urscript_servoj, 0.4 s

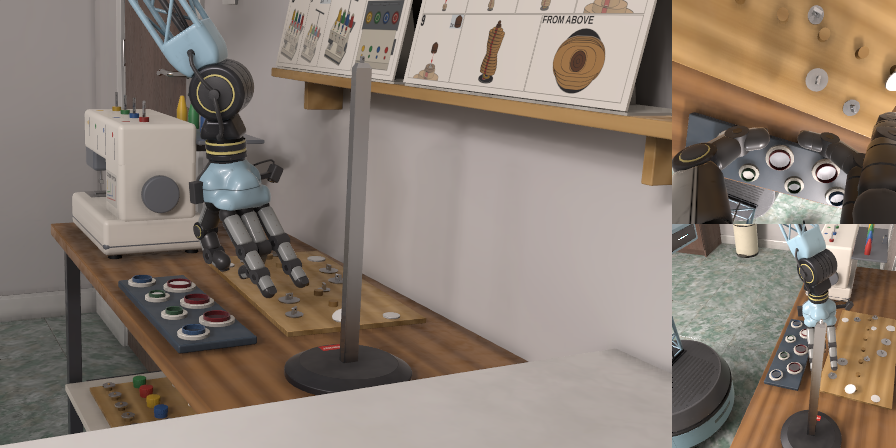R joints -12 52 -16 97 31 30 42, 784 26 55, 9 5 -99, 41 -91 -1, 34, tips 0 -30 158, 30 121 160, 0 27 160, -30 124 158. Torso joints 504. Camera 507 -1286 418, 31 93 -21, 95 -31 4
servoj([-0.2167, 0.9087, -0.2784, 1.6873, 0.5460, 0.5318, 0.7341])
rq_move(199)
set_thumb([0.000, -0.030, 0.158])
set_index([0.030, 0.121, 0.160])
set_middle([0.000, 0.027, 0.160])
set_ring([-0.030, 0.124, 0.158])
set_torso([0.504])

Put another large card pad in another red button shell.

servoj([0.0201, 0.9708, -0.1260, 1.5406, 0.5756, 0.4807, 0.4910])
rq_move(198)
set_index([0.030, 0.125, 0.157])
set_ring([-0.030, 0.125, 0.157])
